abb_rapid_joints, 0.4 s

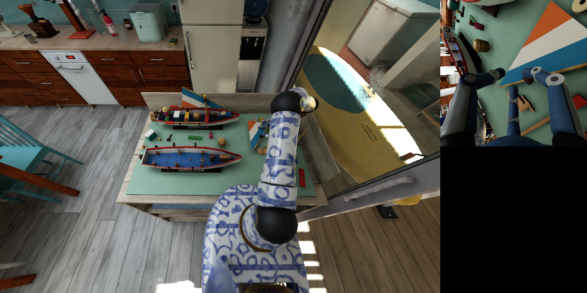R joints 7 62 -39 76 65 96 33, 547 -95 942, -3 71 -70, -6 -70 -71, 35, tips 0 -25 146, 22 13 146, -22 13 147. Torso joints 582. Base. Head 0 57. Camera 11 151 1593, 55 0 -84, 0 -100 0
MoveAbsJ [6.6,61.9,-39.0,76.2,65.3,95.8,32.8], vmax, fine, tool0;
g_MoveTo 34.5;
Set_thumb [0.0,-25.2,146.3];
Set_index [21.8,12.8,146.4];
Set_middle [-21.9,12.6,146.6];
Set_torso [581.8];
Set_base [0.0,0.0,0.0];
Set_head [-0.1,56.9];

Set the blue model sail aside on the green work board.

MoveAbsJ [7.1,62.2,-38.8,76.9,65.5,95.0,31.3], vmax, fine, tool0;
g_MoveTo 34.7;
Set_thumb [0.0,-24.5,146.2];
Set_index [21.8,12.9,146.3];
Set_middle [-21.7,12.0,146.6];
Set_base [-0.1,0.0,0.0];
